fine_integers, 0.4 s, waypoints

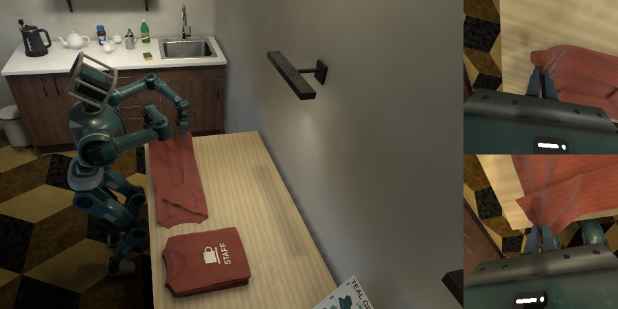R 303 108 143, 1 12 -99, 0 -99 -12, 8. L 485 110 141, 0 10 -100, -2 -99 -10, 7. Base. Camera 304 -1548 1318, 22 75 -62, 97 -24 5
30298,10797,14261,-30210,77,-197,826,48482,11028,14134,-30426,247,-24,739,0,0,0

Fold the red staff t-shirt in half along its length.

30354,7634,17983,-29792,81,-209,659,48440,8020,17855,-29914,181,-14,615,-16,10,-1
